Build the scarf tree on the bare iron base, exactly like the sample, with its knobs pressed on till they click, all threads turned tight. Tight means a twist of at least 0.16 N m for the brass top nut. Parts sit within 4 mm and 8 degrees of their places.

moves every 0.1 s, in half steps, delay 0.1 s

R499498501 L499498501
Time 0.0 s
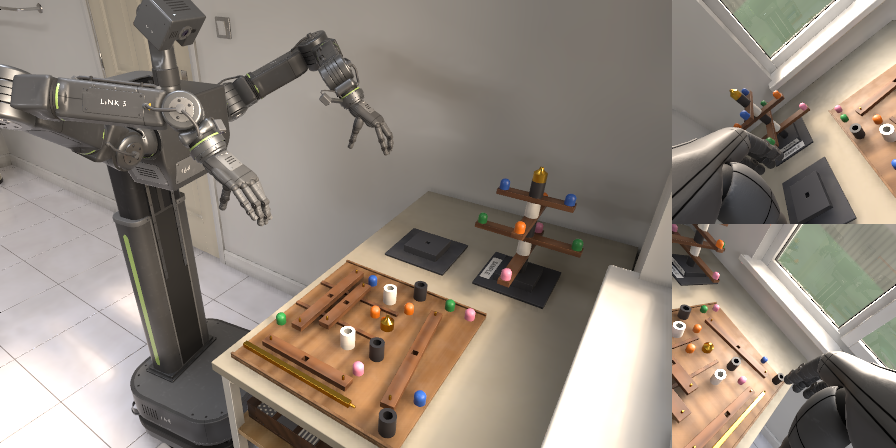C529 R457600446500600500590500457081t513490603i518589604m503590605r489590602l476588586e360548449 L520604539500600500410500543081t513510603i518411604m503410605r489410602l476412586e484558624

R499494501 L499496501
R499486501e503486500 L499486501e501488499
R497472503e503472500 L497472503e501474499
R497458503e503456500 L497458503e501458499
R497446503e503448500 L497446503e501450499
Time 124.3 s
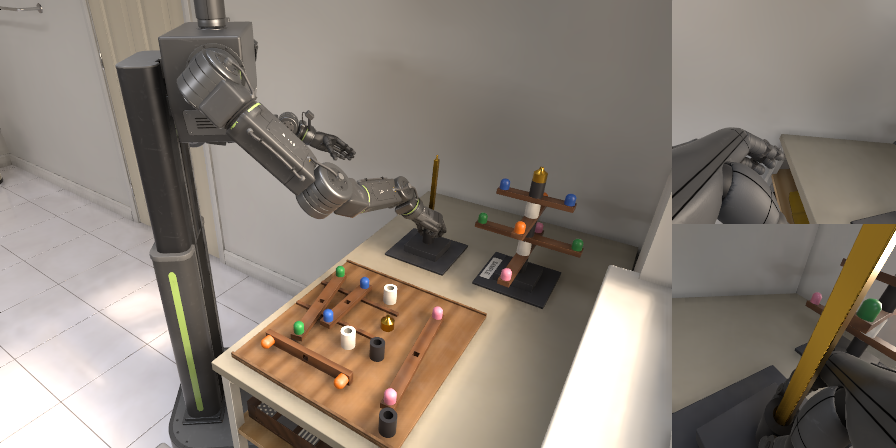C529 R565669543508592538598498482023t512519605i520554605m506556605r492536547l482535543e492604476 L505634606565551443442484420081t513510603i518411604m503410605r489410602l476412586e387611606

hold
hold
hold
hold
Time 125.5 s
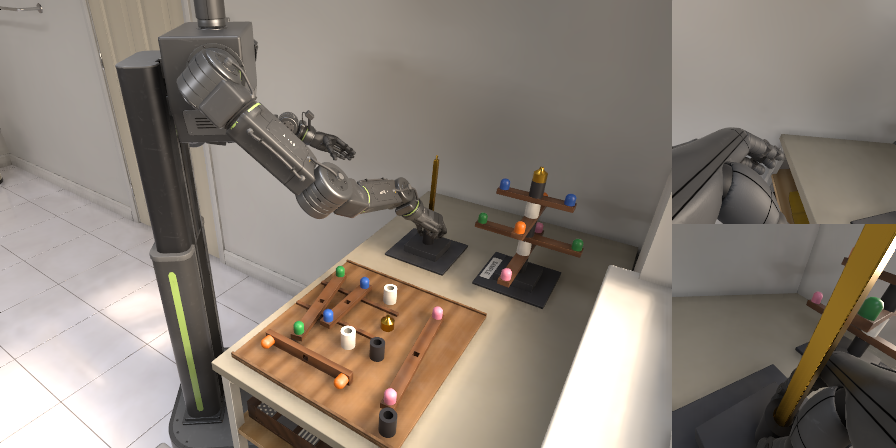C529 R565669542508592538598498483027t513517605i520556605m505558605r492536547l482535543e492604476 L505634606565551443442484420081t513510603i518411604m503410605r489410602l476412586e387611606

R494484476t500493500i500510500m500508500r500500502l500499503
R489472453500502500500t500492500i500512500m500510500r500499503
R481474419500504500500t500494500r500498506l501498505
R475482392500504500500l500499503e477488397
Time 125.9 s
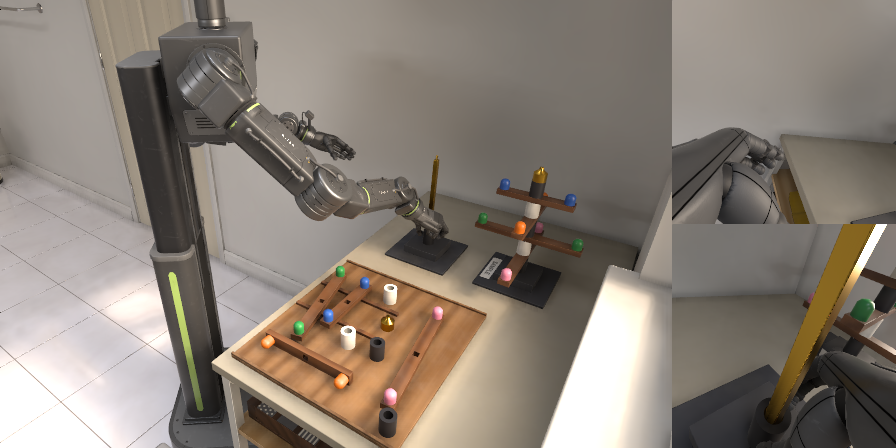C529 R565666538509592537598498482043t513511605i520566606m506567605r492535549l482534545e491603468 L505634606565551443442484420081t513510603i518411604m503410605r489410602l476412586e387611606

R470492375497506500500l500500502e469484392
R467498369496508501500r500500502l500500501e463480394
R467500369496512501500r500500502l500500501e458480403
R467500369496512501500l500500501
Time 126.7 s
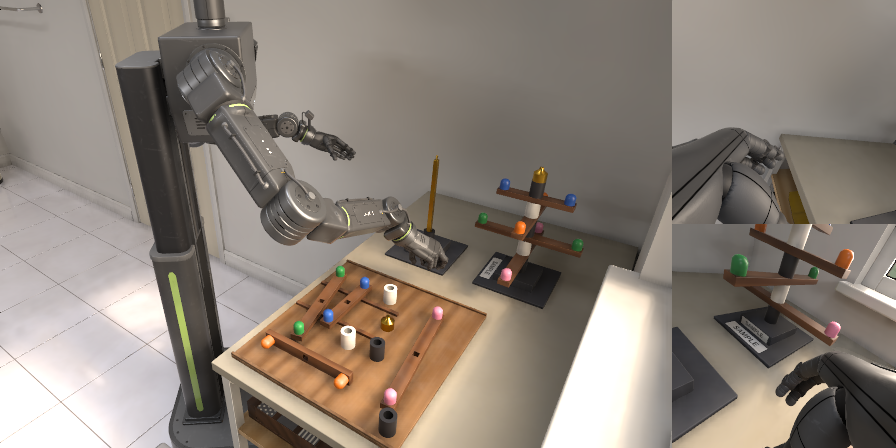C529 R555665494511594532595499470048t513509605i520569605m506569605r492534556l482533550e476596436 L505634606565551443442484420081t513510603i518411604m503410605r489410602l476412586e387611606

R468500370494514503500e458458435
R467500369494514503500e459456439
R467500369494514503500e456456445
R467500369494514503500e459456451
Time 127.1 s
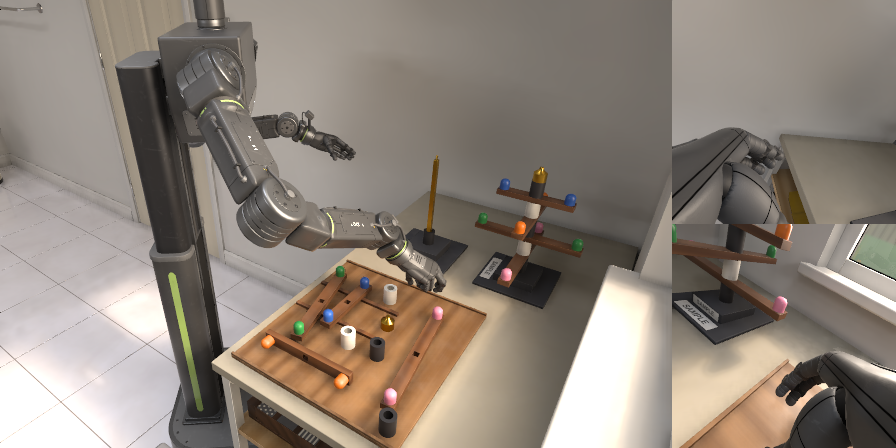C529 R550666475512595529593499463048t513509605i520569605m506569605r492534556l483532550e471591427 L505634606565551443442484420081t513510603i518411604m503410605r489410602l476412586e387611606

R468500370494514503500
R467500372496512504500
R467500372496512504500
R468500373496510504500
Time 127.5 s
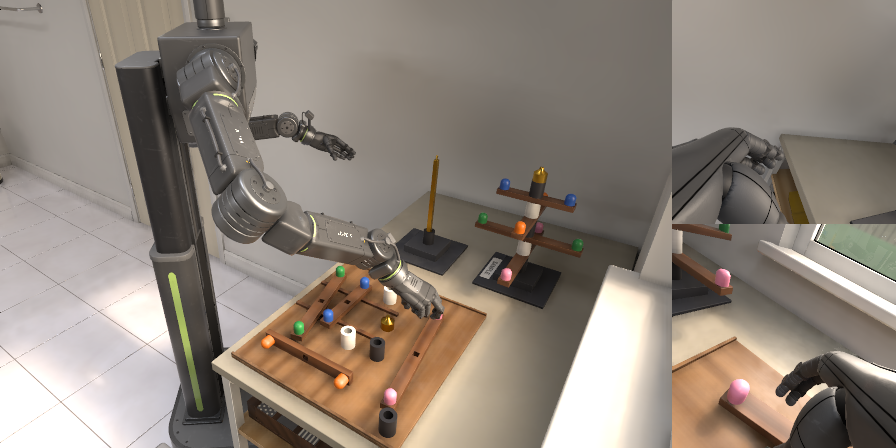C529 R545666452513596525590499456048t513509605i520569605m506569605r492534556l483532550e464583419 L505634606565551443442485420081t513510603i518411604m503410605r489410602l476412586e387611606

R473508393
R478516419
R487514454
hold
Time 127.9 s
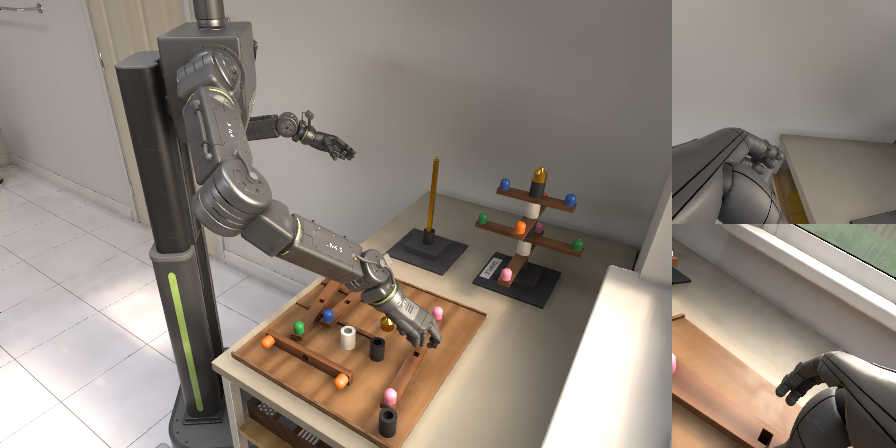C529 R540667433512597523588500452048t513509605i520569605m506569605r492534556l483532550e459578415 L504634605565551443442485420081t513510603i518411604m503410605r489410602l476412586e387611606

hold
hold
R499498501
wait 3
R500500503
hold
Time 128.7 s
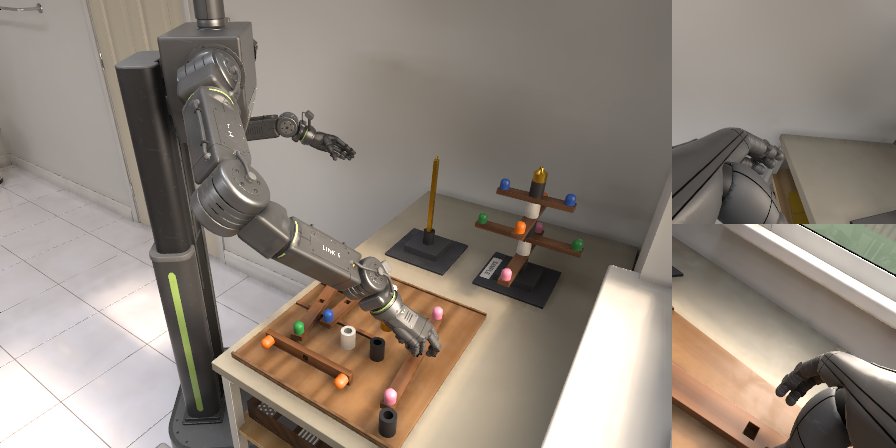C529 R540668430512597523588500452048t513509605i520569605m506569605r492534556l483532550e459578415 L505634605565551443442485420081t513510603i518411604m503410605r489410602l476412586e387611606

hold
hold
R498516504t500502500i500497500m500497500
R498534504499502499500t500504500i500495500m500495500
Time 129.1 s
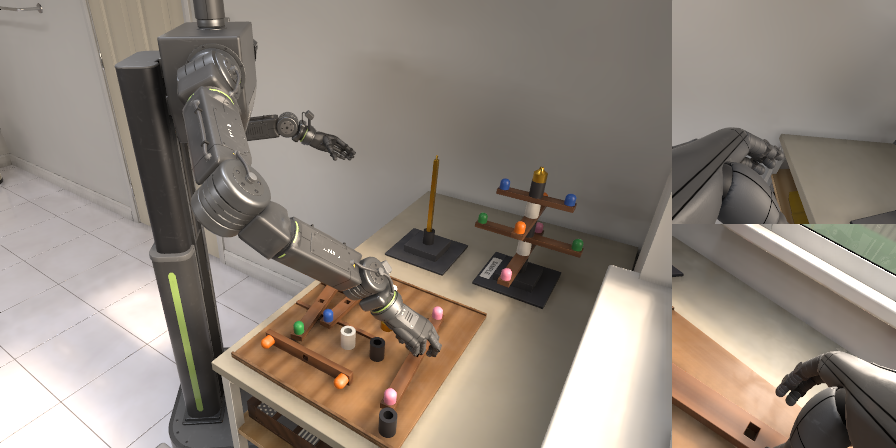C529 R540669431512597523588500452048t513509605i520569605m506569605r492534556l483532550e459578415 L505634605565551443442485420081t513510603i518411604m503410605r489410602l476412586e387611606

R498546504t500504500m500495500
R500548503t500505500i500495500m500495500
R499536501t500505500i500495500m500495500
R499524501i500494500m500495500
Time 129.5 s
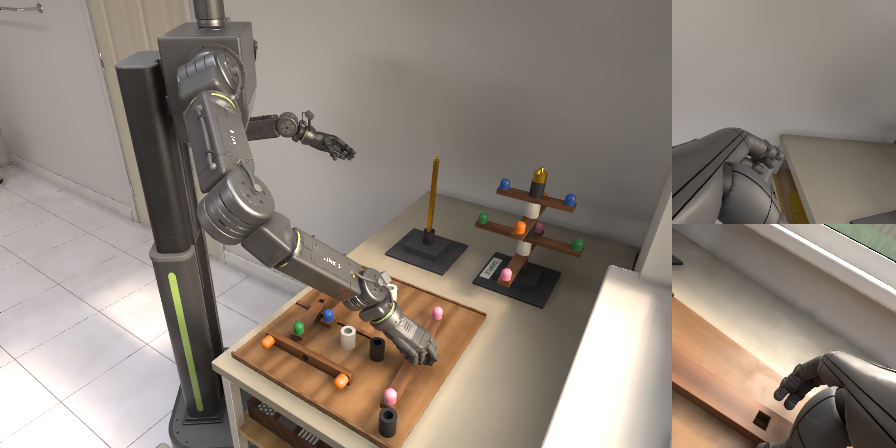C529 R540677431513597522588500452035t513514605i520562605m505562605r492534556l483532550e460585418 L505634605565551443442485420081t513510603i518411604m503410605r489410602l476412586e387611606

Rt500505500i500494500m500495500
R499504501500500500500t500505500i500494500m500495500
R497500503t500505500i500494500m500495500
Rt500501500i500496500m500495500
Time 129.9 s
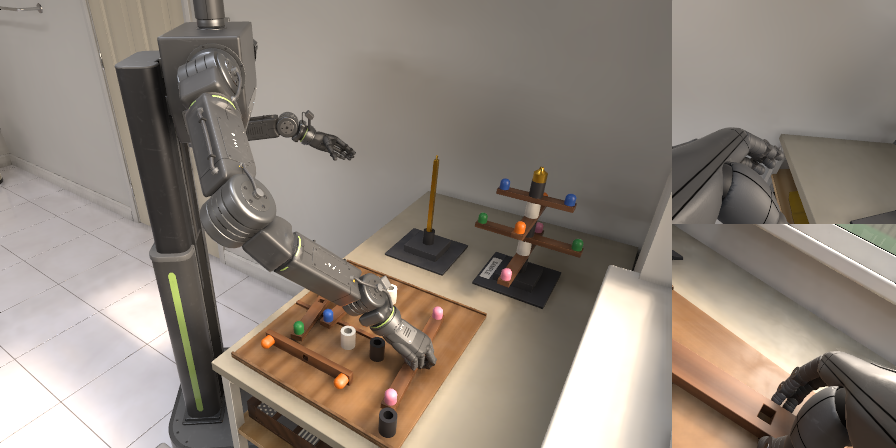C529 R540678431513597522588500452026t513518605i520557606m506558605r492534556l483532550e460586419 L504634606565551443442485420081t513510603i518411604m503410605r489410602l476412586e387611606

Ri500499500m500495500
Rt500509498i499495499m500498499r500500499l500500499
Rt501518496i499492498m499495498r500500497l500500498
R497496503t502524493i498489497m499493497
R500476511t502522494m499492497l501500498e505480490
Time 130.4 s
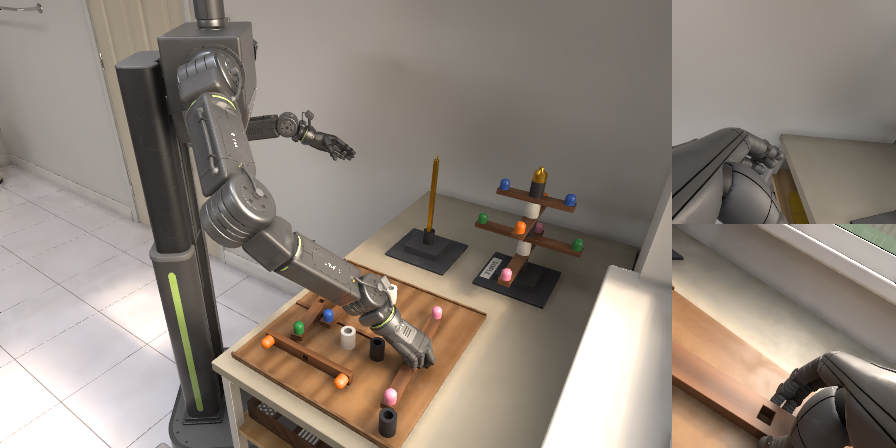C529 R540678431513597522588500452024t513519605i520555606m505556605r492534554l482533549e460586419 L504634606565551443442485420081t513510603i518411604m503410605r489410602l476412586e387611606

R505452526i498488496m500490496r500500498l501500498
R511426550r500500498
R513410573r500500498l500500498
R517402588
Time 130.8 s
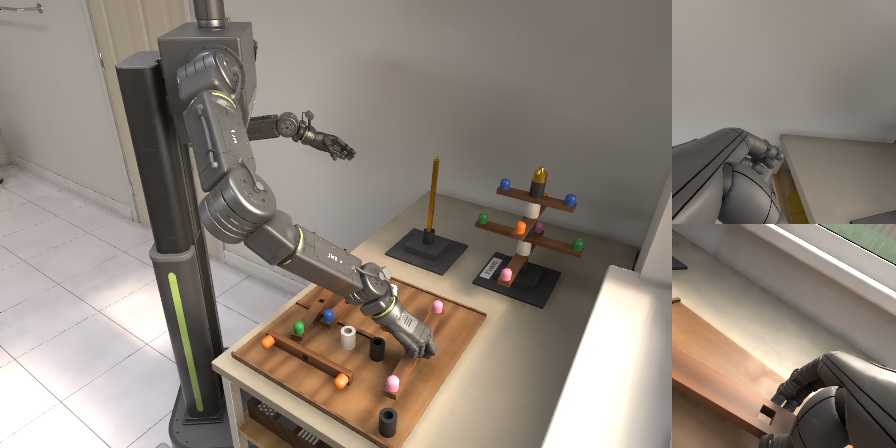C529 R541670436513597522587500452023t512520605i520555606m506556605r492534552l483533547e461580416 L505634605565551443442485420081t513510603i518411604m503410605r489410602l476412586e387611606

R519398592500502500500t502522493r500500498l500500498
R518400595
R518400595
R518400595501502499500m499491497r499501498l500501499
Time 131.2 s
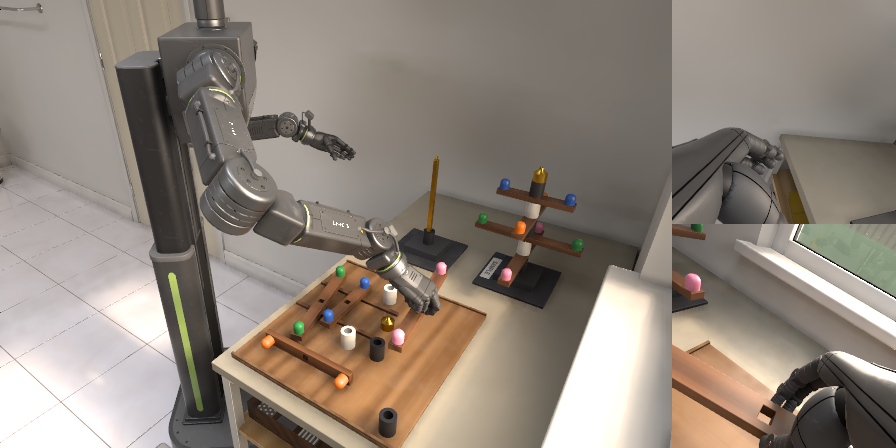C529 R544656450513597522587499451023t512520605i520555606m506556605r492533550l483533545e462577416 L505634605565551443442485420081t513510603i518411604m503410605r489410602l476412586e387611606

R520400594501504499500
R520400594e545502521
R519400592501504501500e553502527
R518400595r500501499l500501499e558504533
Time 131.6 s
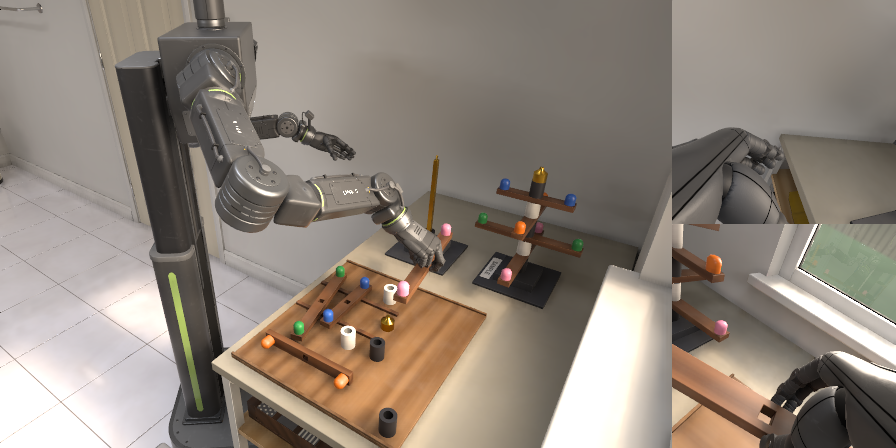C529 R548639466514597522586499449023t512520605i520555606m506556605r491534548l482534544e467578418 L505634605565551443442485420081t513510603i518411604m503410605r489410602l476412586e387611606

R518402595500504500500e565506540
R517406594e575484542
R517412594500502500500e592432539
R518416595500502500500t504521493r500501499e606384548
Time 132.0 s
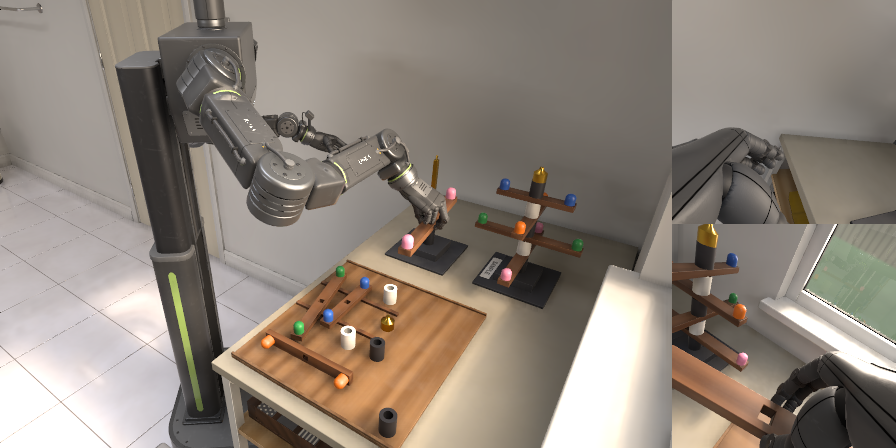C529 R552621484514597522585500447023t512520605i520555606m505556605r492535548l482535543e483575426 L505634606565551443442485420081t513510603i518411604m503410605r489410602l476412586e387611606

R520418597500504500500e607356561
R521420601e598356578
R524424607500504500500e585370593 Le501500501
R525432614e573386607
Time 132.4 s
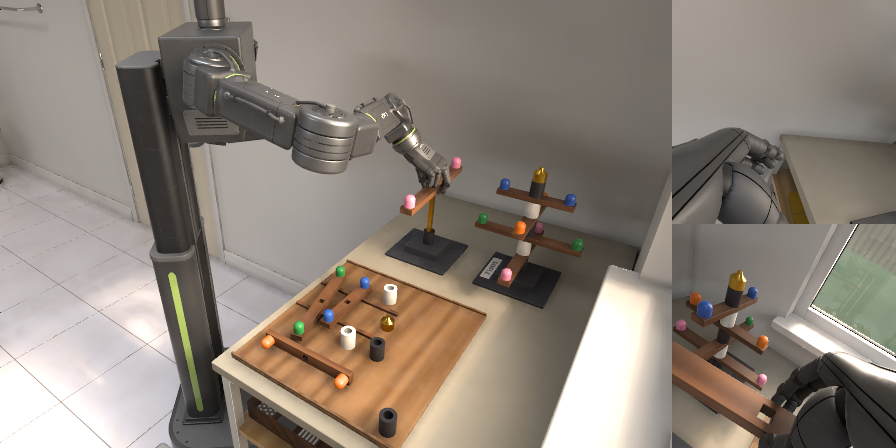C529 R555608501514597522584500446023t513520604i520555606m505556605r492536547l482535543e500552438 L505634606565551443442485420081t513510603i518411604m503410605r489410602l476412586e387611606

R526442621500502500500e563398622
R525454625500502500500e553410635
R526464627e540418641
R524476615t501521494e526430635
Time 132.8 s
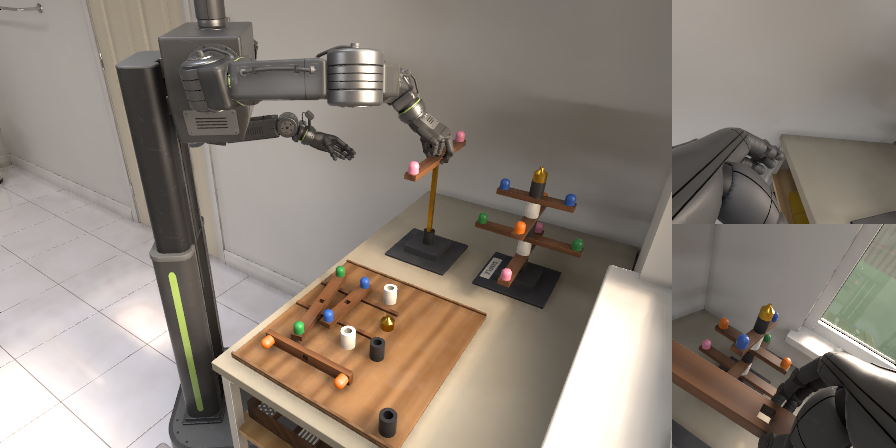C529 R560599521514597521583500444023t513520604i520555606m505556605r492536547l482535543e510536459 L505634606565551443442485420081t513510603i518411604m503410605r489410602l476412586e387611606

R518484598e512442618
R511492564500500497500e505464581
R505494531e500480544
hold
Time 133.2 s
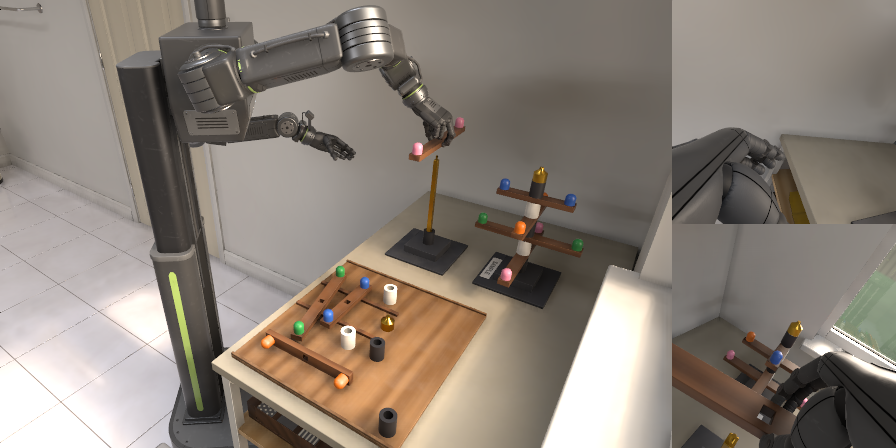C529 R563597537514597521583500444023t512520604i520555606m505556605r492536547l482535543e511528475 L505634606565551443442484420081t513510603i518411604m503410605r489410602l476412586e387611606

hold
hold
hold
hold
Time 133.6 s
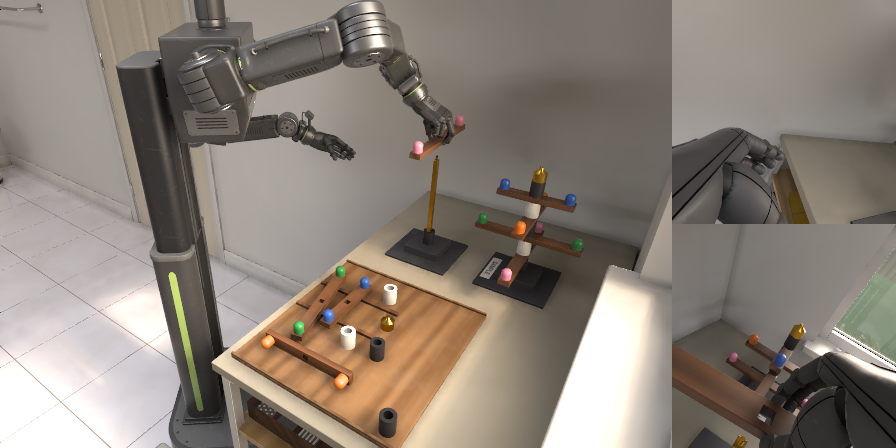C529 R564597538515597521583499444023t512520604i520555606m505556605r492536547l482535543e511528476 L505634606565551443442484420081t513510603i518411604m503410605r489410602l476412586e387611606

hold
hold
R496498496
hold
hold
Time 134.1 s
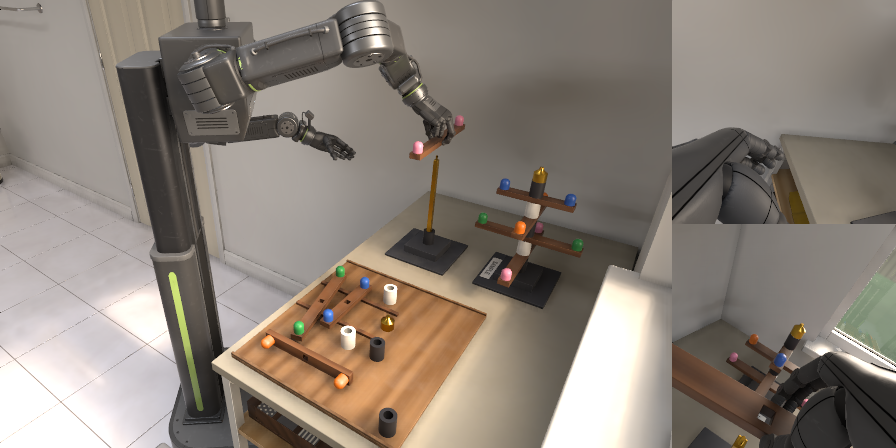C529 R564597537515597521583499444023t512520604i520555606m505556605r492536547l482535543e511528476 L505634606565551443442484420081t513510603i518411604m503410605r489410602l476412586e387611606

hold
R497516503503502500500
R496534507504506499500
R495546510
R495546510504506496500
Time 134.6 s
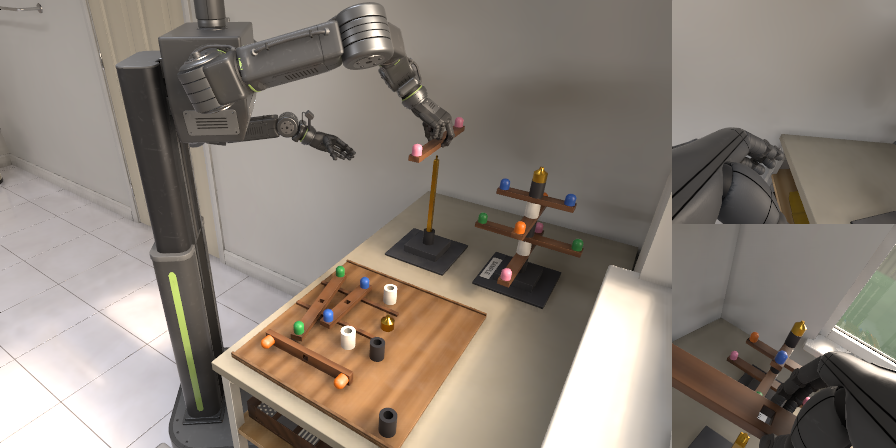C529 R563599538515596522582500443023t512520604i520555606m505556605r492536547l482535543e512529476 L504634606565551443442484420081t513510603i518411604m503410605r489410602l476412586e387611606

R496538507
R497530503
R497520500
R497518497t503521494m499490496
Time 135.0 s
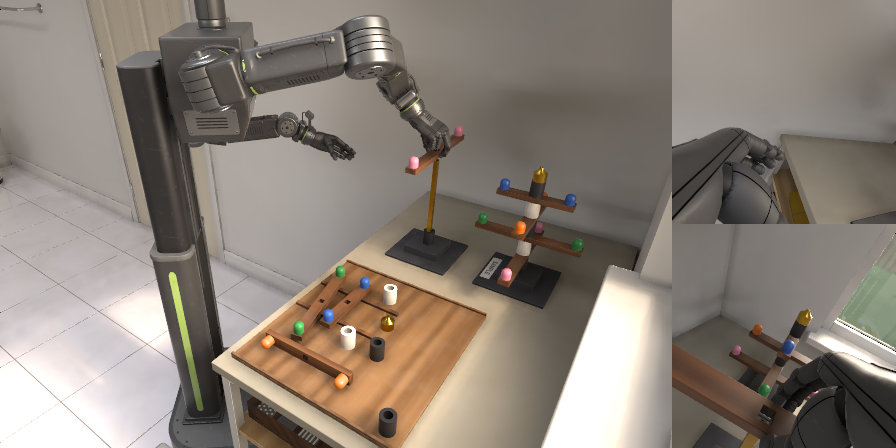C529 R563607540517596523581500441023t512520604i520555606m505556605r492536547l482535543e513535478 L505634606565551443442484420081t513510603i518411604m503410605r489410602l476412586e387611606

R497520497e503508509
R499522499
R499516499
hold
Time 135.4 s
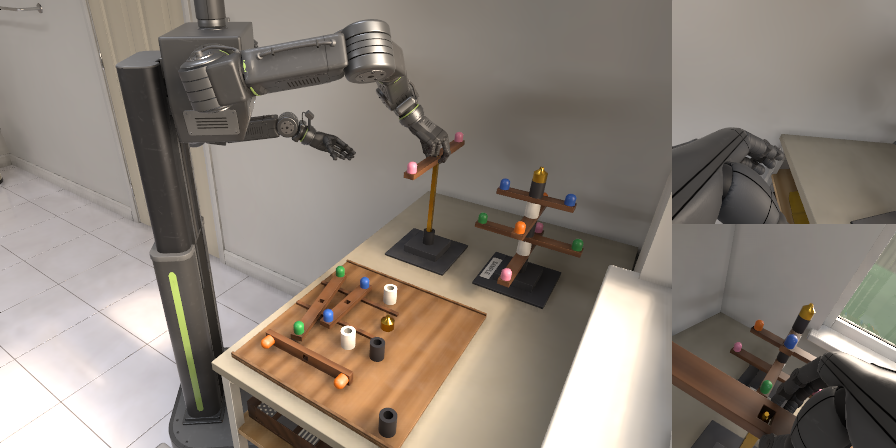C529 R563611540517596523581500441023t513520605i520555606m505555605r492536547l482535543e513536479 L505634606565551443442484420081t513510603i518411604m503410605r489410602l476412586e387611606

hold
hold
R497522497
R499548499
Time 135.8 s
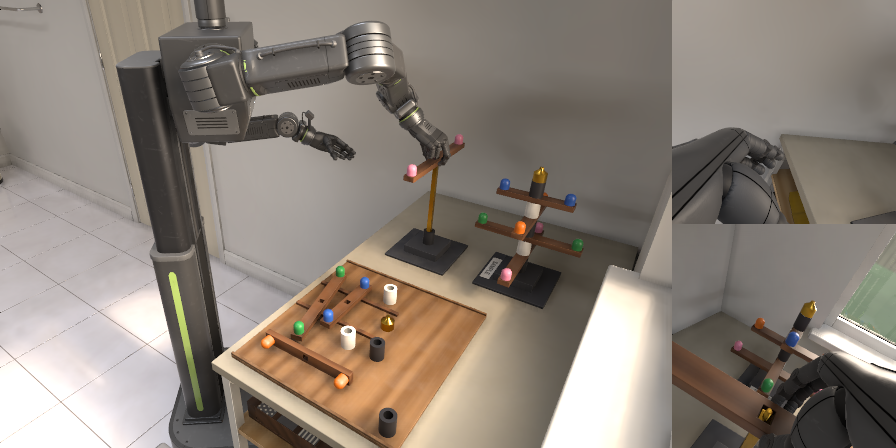C529 R563612540517596523581500441023t513520605i520555606m505555605r492536547l482535543e514537480 L505634606565551443442484420081t513510603i518411604m503410605r489410602l476412586e387611606

R499580499500498500500
R499600499e507580507
R497612497500498500500e504594510
R497616497e498610504
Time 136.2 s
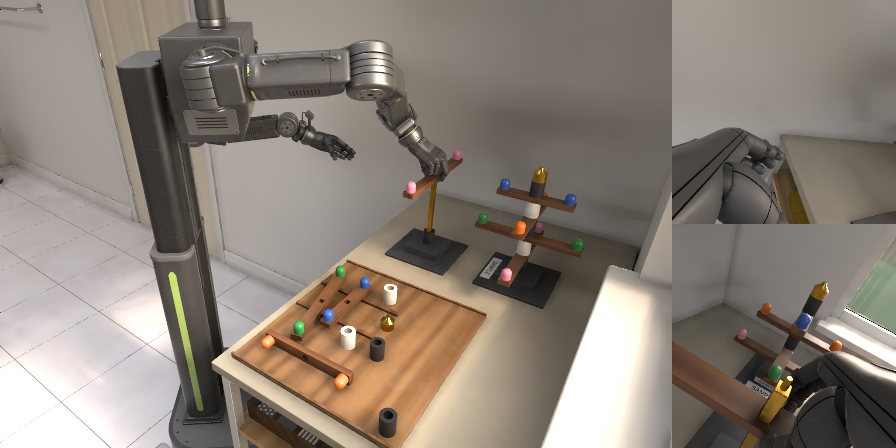C529 R564628540517596523581500442023t513520605i520555606m505555605r492536547l482535543e515549481 L505634606565551443442484420081t513510603i518411604m503410605r489410602l476412586e387611606

R497618497e491614505
R497620497e484614509
R497618497e478610515
R497612497e473604518
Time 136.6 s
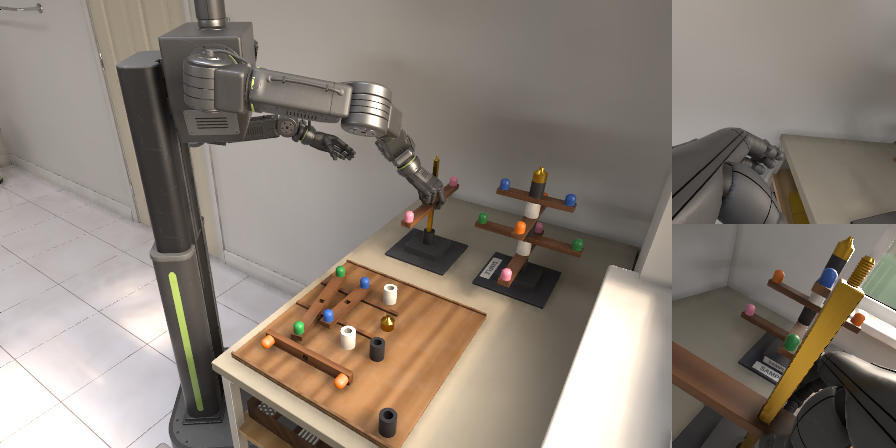C529 R564648540516596523581500442023t513520605i520555606m505555605r492536547l482535543e513568483 L505634606565551443442484420081t513510603i518411604m503410605r489410602l476412586e387611606

R497594497
R497572497
R497542497
hold
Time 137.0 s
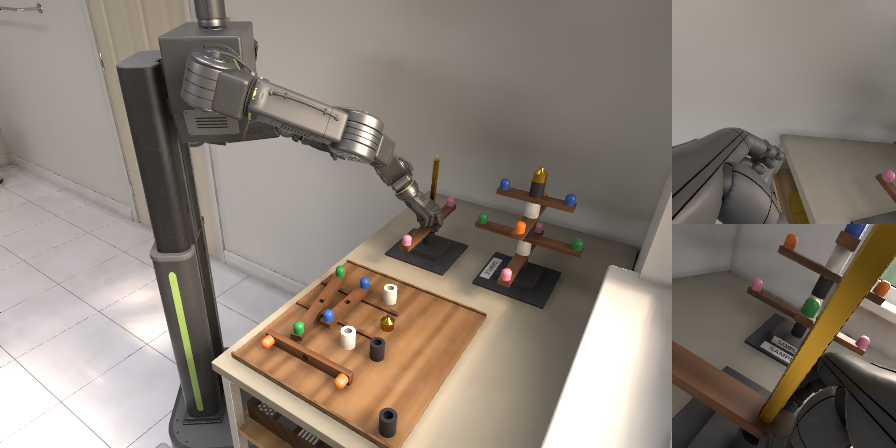C529 R564662539517596523581500442023t513520605i520555606m505555605r492536547l482535543e509579486 L505634606565551443442484420081t513510603i518411604m503410605r489410602l476412586e387611606

hold
hold
R499498499
hold
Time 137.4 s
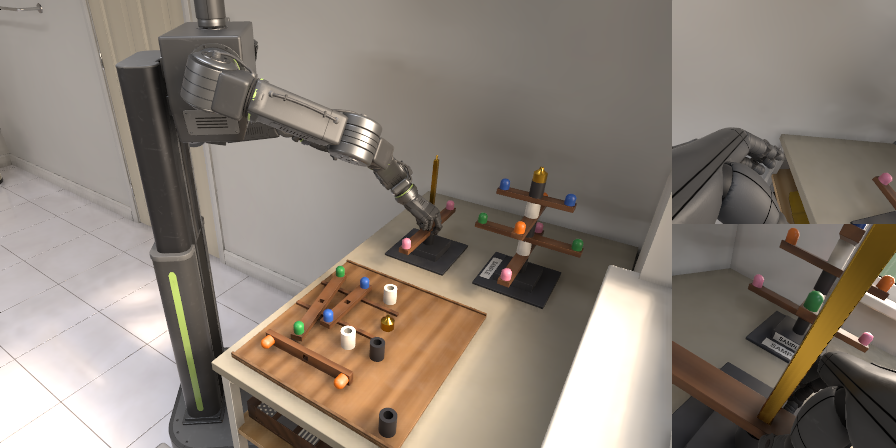C529 R563663539517596523581500442023t513520605i520555606m505555605r492536547l482535543e509580486 L505634606565551443442484420081t513510603i518411604m503410605r489410602l476412586e387611606

R499496499
R499494499
R499492499500498500500
R499494499500496500500
R499498499500494500500
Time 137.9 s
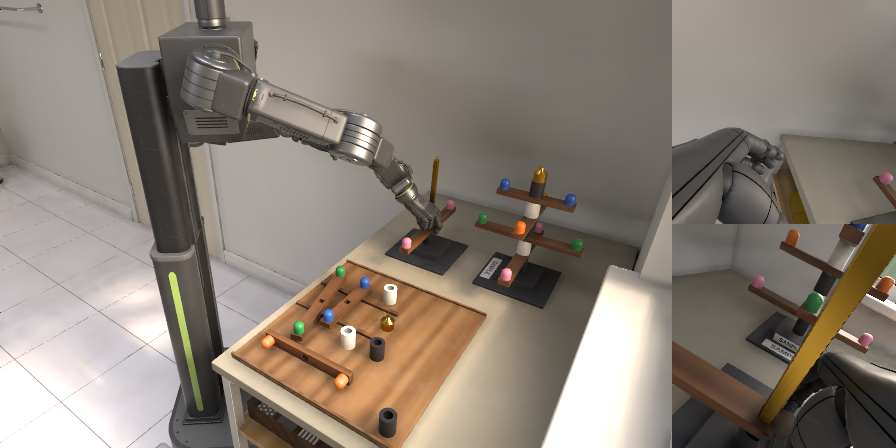C529 R564662539517596523582500442023t513520605i520555606m505555605r492536547l482535543e509579486 L505634606565551443442484420081t513510603i518411604m503410605r489410602l476412586e387611606

R499502499t501521494m500491497
hold
R497502497
hold
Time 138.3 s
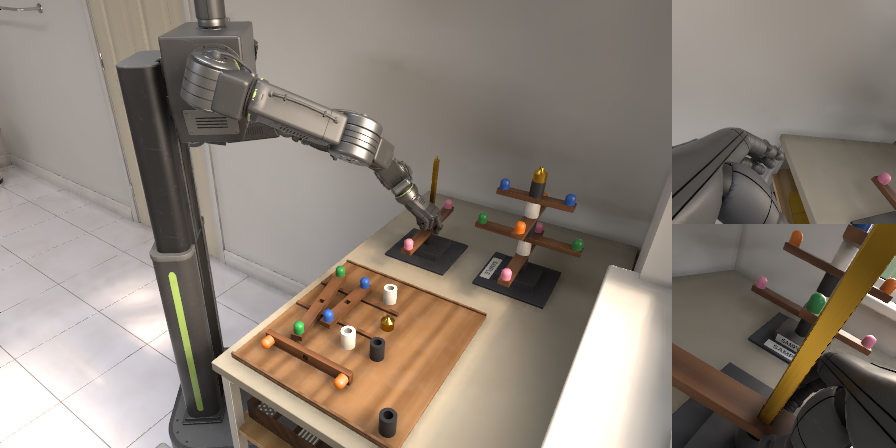C529 R564663539516596524583500444023t512520605i520555606m505555605r492536547l482535543e509580486 L505634606565551443442484420081t513510603i518411604m503410605r489410602l476412586e387611606

hold
hold
R497498500
Re490522490
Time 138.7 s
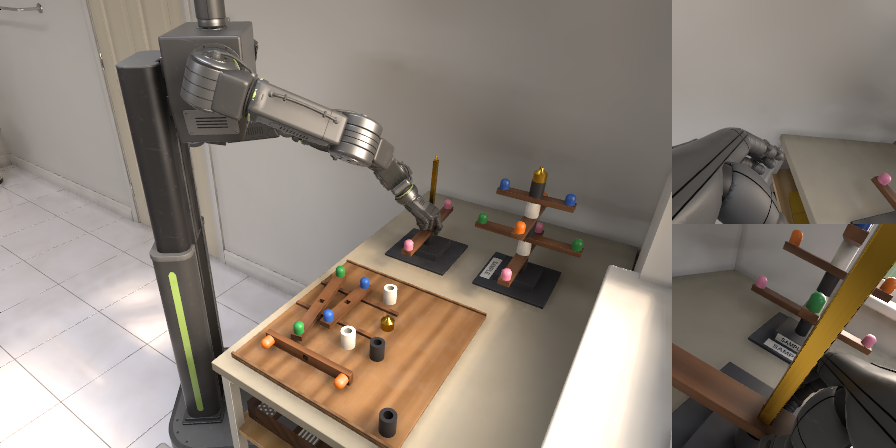C529 R564663539516596524583500444023t512520605i520555606m505555605r492536547l482535543e509580485 L505634606565551443442484420081t513510603i518411604m503410605r489410602l476412586e387611606

Re478548480
Re467566474
Re460574478
Re455574485
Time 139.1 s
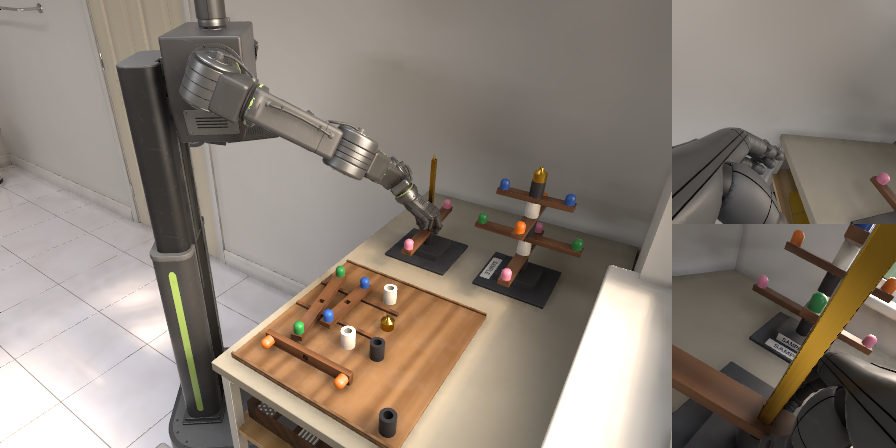C529 R563663540516596524583500444023t512520605i520555606m505555605r492536547l482535543e504589482 L505634606565551443442484420081t513510603i518411604m503410605r489410602l476412586e387611606

Re449574493
R499498499e446572501
R499498499501500499500e443568510
Re441564520
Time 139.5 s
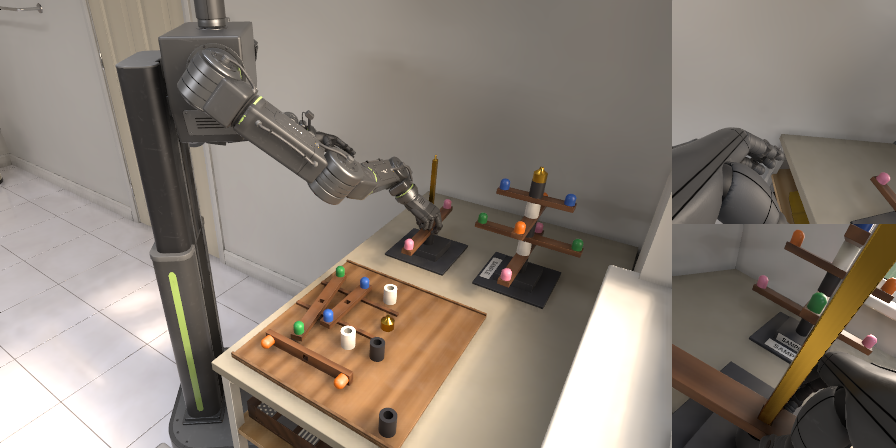C529 R564663540515596524583500444023t512520605i520555606m505555605r492536547l482535543e496601482 L505634606565551443442484420081t513510603i518411604m503410605r489410602l476412586e387611606

R497500497t502513497i499493498m500494498e447554523
Rt500502500i500499500m500499500e464534517
Rt500499500i500501500m500501500
Rt500499500i500502500m500502500
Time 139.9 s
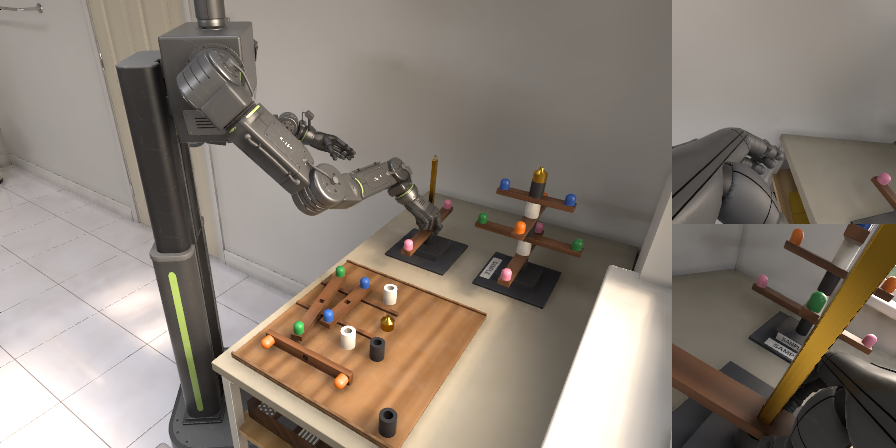C529 R563663539516596524583500444025t512518605i520555606m505556605r492536547l482535543e489607484 L504634606565551443442484420081t513510603i518411604m503410605r489410602l476412586e387611606

Rt500499500i500502500m500502500
R499498499500498500500t500498500i500503500m500503500
R495492491t500494500i500508500m500507500r500500501l500500501
R484474477500500500500t500490500i500512500m500512500r500499503l501498502
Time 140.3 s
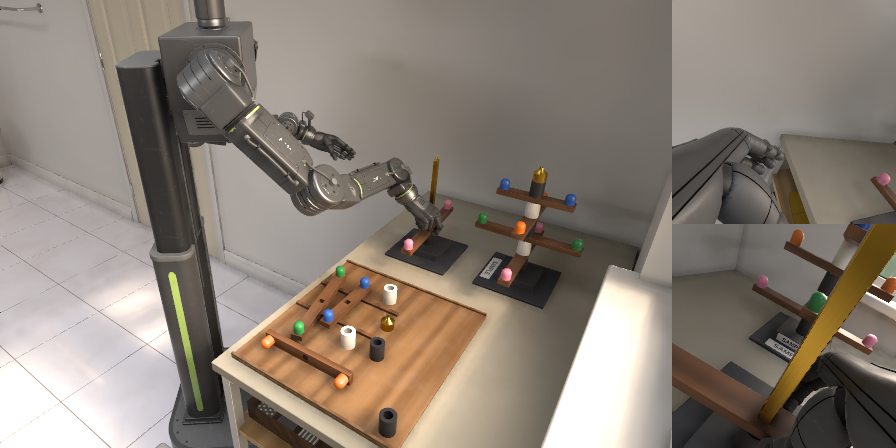C529 R563663539516596524583500445032t512516605i520560606m505560606r492536547l482535543e489608484 L505634606565551443442484420081t513510603i518411604m503410605r489410602l476412586e387611606

R477458467i500511500m500511500r500497504l500499504
R480450464t501495500r500499505l500499503
R487450471
R495448477r500500503l500500501e496500476
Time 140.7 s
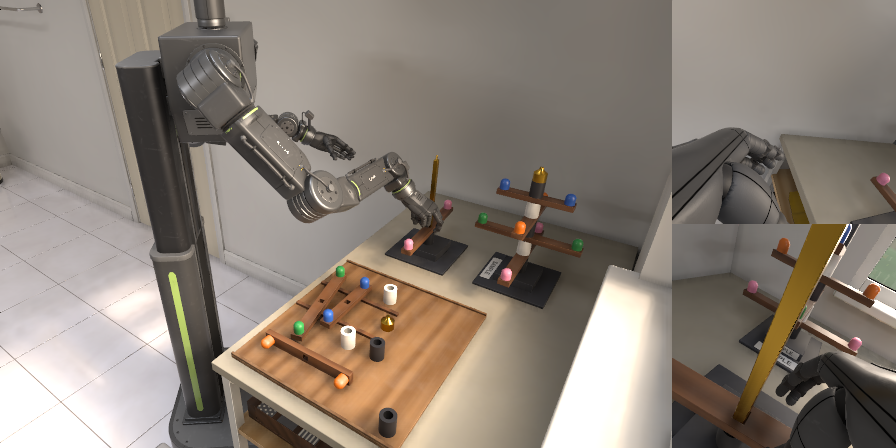C529 R560656534516596524583500444050t512508605i520570606m505570606r492534552l482533547e487609478 L504634606565551443442484420081t513510603i518411604m503410605r489410602l476412586e387611606

R497442494501498499500l500500501e461534520
R495450469500500500500r500500502e418564547
R489464425r500500502l500500501e404566527
R484484381497508500500l501500502e414548485
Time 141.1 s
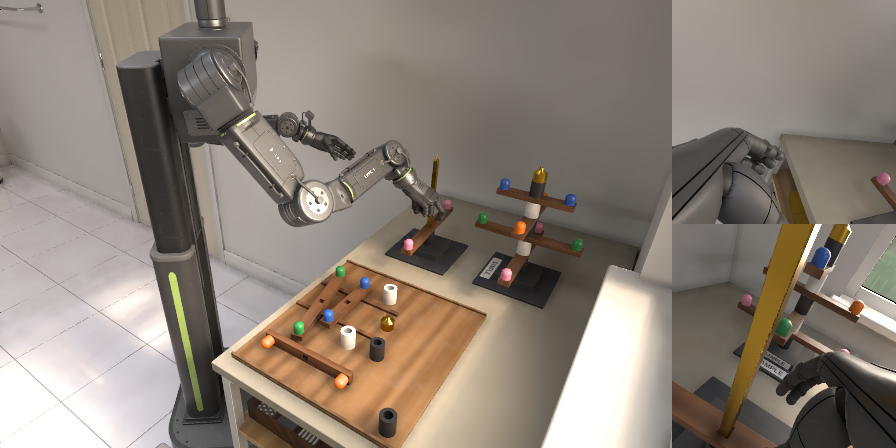C529 R560647531516596525584501445051t513508605i520571606m505571606r492534554l482533548e482613478 L505634606565551443442484420081t513510603i518411604m503410605r489410602l476412586e387611606

R481502361500514497500
R477518359503522497500
R471530362504530496500
R463534370504534496500
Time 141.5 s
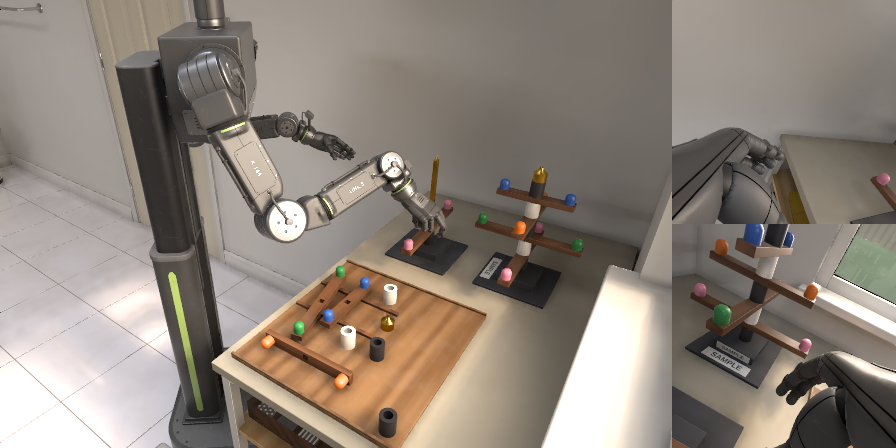C529 R557648506519595524577501436051t513508605i520571606m505571606r492534555l482533549e466620470 L505634606565551443442484420081t513510603i518411604m503410605r489410602l476412586e387611606

R451534376503538494500
R438534379503540494500e421510448
R427534385504544493500e415508454
R418534393504544493500e403510473
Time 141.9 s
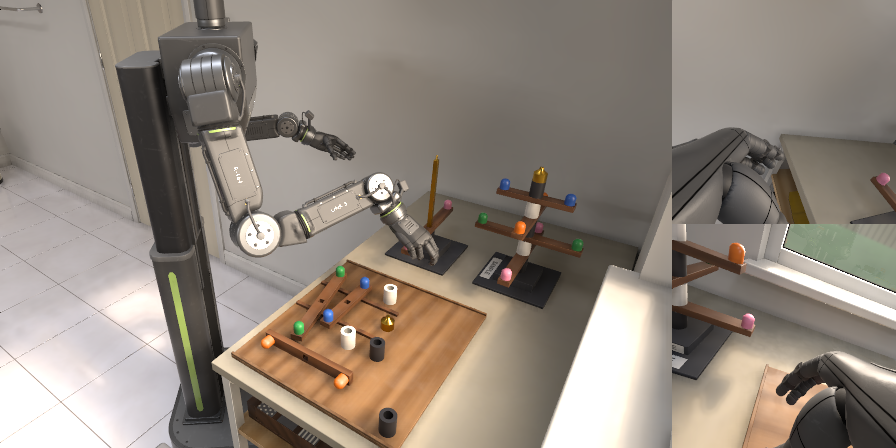C529 R548654485528594522561500420051t513508605i520571606m505571606r492534555l482533549e453622461 L504634606565551443442484420081t513510603i518411604m503410605r489410602l476412586e387611606

R411532400504544493500e387516511
R402528405503544492500e377518545
R397524408502544493500e378510546
R392520409502544493500e386496528
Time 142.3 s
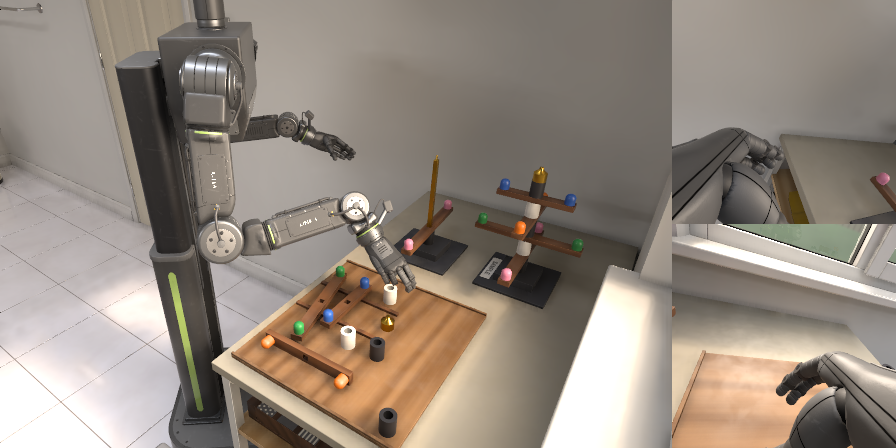C529 R532659468537591516539501408051t513508605i520571606m505571606r492534555l482533549e433625464 L504634606565551443442485420081t513510603i518411604m503410605r489410602l476412586e387611606

R391516411500542494500e395486511
R389514412500540494500e398478503
R388510416500536494500e400472499
R396510425500528494500
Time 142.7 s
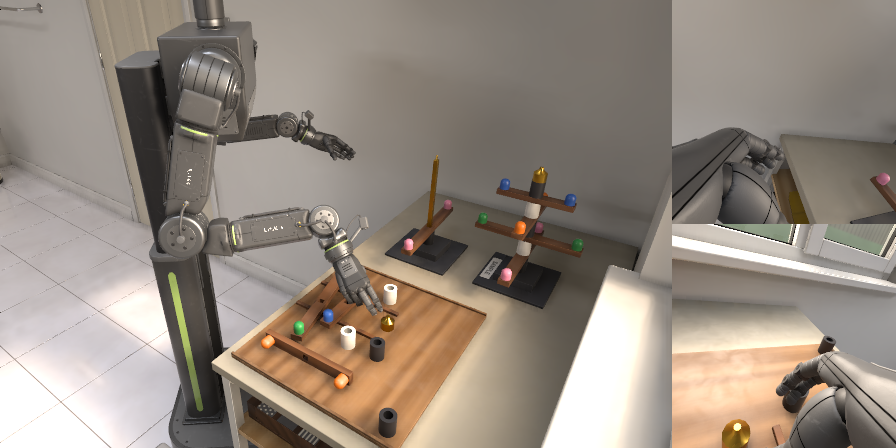C529 R516661454543590509519501402051t513508605i520571606m505571606r492534555l482533549e420623465 L504634606565551443442485420081t513510603i518411604m503410605r489410602l476412586e387611606

R414516438500518497500
R440520457499510499500
R468516478
hold
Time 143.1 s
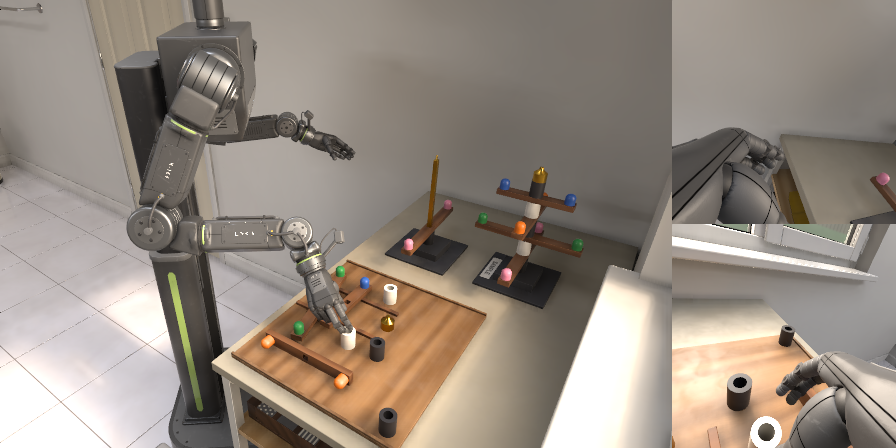C529 R502664444545589504508500400051t513508605i520571606m505571606r492534555l482533549e405617464 L504634606565551443442485420081t513510603i518411604m503410605r489410602l476412586e387611606

hold
R500500500
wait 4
R503500500
hold
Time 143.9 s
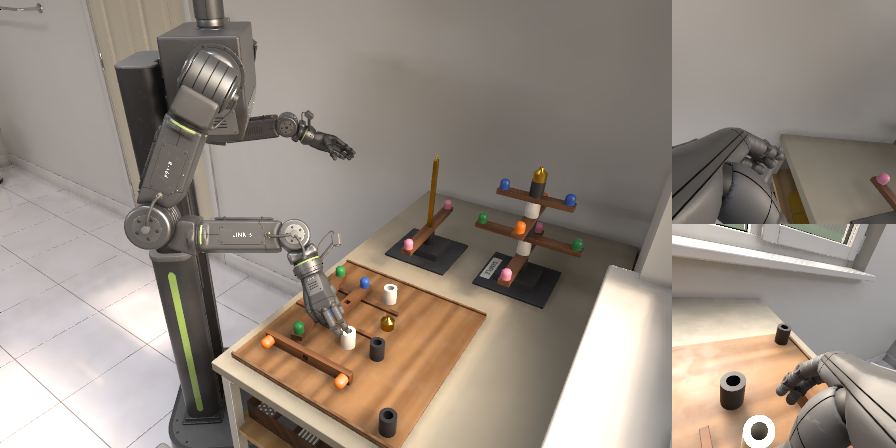C529 R502664444545589504508500400051t513508605i520571606m505571606r492534555l482533549e405617465 L504634606565551443442485420081t513510603i518411604m503410605r489410602l476412586e387611606

hold
hold
R507518502t500501500m500498500
R513536502t500504500i500497500m500495500e518510502
R517550503m500495500e524510494
